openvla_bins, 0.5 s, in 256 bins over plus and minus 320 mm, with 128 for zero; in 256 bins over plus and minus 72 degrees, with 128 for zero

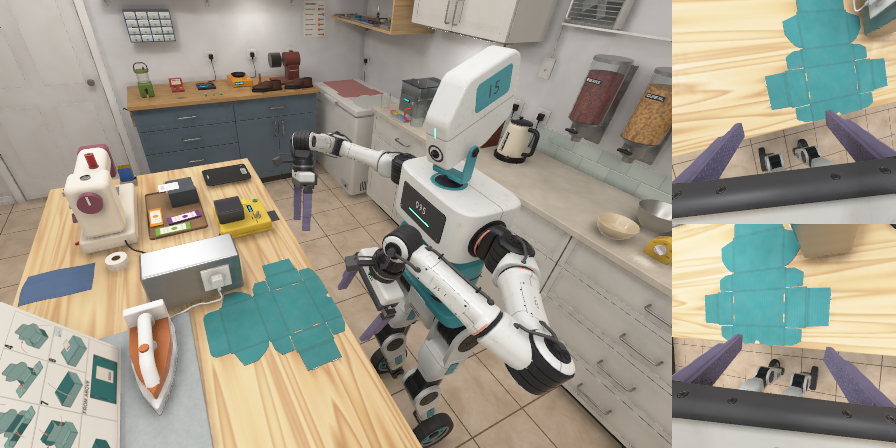R -113 -8 1138, -5 97 25, -30 -25 92, 128. L 44 208 839, -32 66 68, -36 -75 55, 128. Base. Camera 874, 4 -80 -59

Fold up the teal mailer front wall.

136 135 113 135 120 132 255 128 128 128 128 128 128 255 128 128 128
